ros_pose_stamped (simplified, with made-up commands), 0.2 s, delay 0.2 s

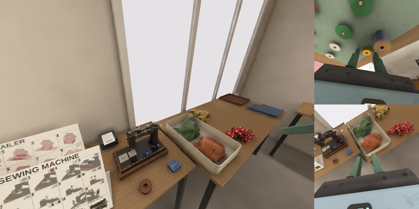R 376 -409 1249, 66 17 -73, 24 -97 -1, 30. L -17 736 832, -33 18 -93, -46 -89 -1, 39. Base. Camera 118 2 1463, 89 2 -45, 2 -100 0
right_pose: {position: {x: 0.3759, y: -0.4089, z: 1.2490}, orientation: {x: -0.924, y: -0.112, z: -0.363, w: 0.050}}
right_gripper: {position: 0.0296}
left_pose: {position: {x: -0.0168, y: 0.7362, z: 0.8317}, orientation: {x: -0.954, y: 0.231, z: 0.185, w: 0.048}}
left_gripper: {position: 0.0391}
base: {forward: 0.0000, left: 0.0000, turn_left: 0.000}

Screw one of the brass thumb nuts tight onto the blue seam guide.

right_pose: {position: {x: 0.3757, y: -0.4090, z: 1.2490}, orientation: {x: -0.924, y: -0.112, z: -0.363, w: 0.050}}
left_pose: {position: {x: -0.0168, y: 0.7361, z: 0.8318}, orientation: {x: -0.954, y: 0.231, z: 0.185, w: 0.048}}
left_gripper: {position: 0.0161}
base: {forward: -0.0001, left: 0.0000, turn_left: 0.000}
